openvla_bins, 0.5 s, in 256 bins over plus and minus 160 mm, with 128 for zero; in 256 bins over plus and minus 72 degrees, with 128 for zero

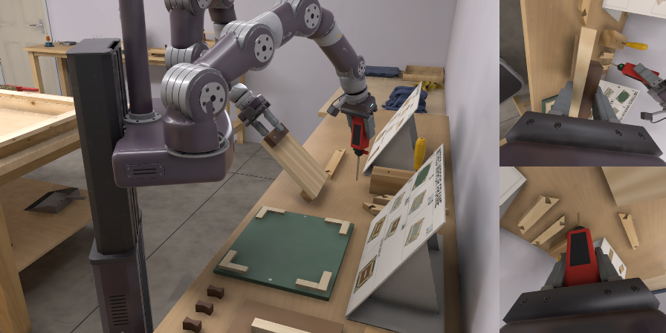R 339 -105 1341, 30 73 61, -67 -29 69, 46. L 79 -107 1426, 68 73 0, 63 -59 -50, 38. Base. Camera 659, 0 -92 -39

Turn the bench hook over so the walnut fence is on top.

127 128 128 128 128 128 98 98 196 168 112 148 87 1 128 128 128
